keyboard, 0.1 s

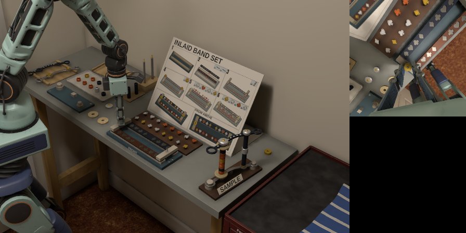R -197 1030 1511, 1 100 0, 20 0 -98, 24. Base. Camera 1093, 0 56 83, 100 0 0

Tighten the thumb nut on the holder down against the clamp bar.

> e12 x9
